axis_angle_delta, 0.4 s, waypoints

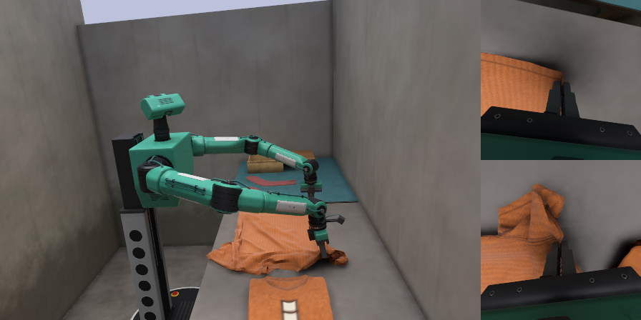R 762 -300 58, 15 1 -99, 8 -100 0, 3. L 761 214 54, 1 1 -100, 100 0 1, 4. Base. Camera 615 -1558 840, -12 95 -28, 99 10 -8

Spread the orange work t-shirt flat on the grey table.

right position: 0.0 0.0 0.0; rotation: -0.82 -0.12 -0.56 0.1; gripper: 0.3
left position: 0.2 3.8 0.6; rotation: 0.73 -0.68 0.02 0.2; gripper: 0.0
base: 0.0 0.0 0.0
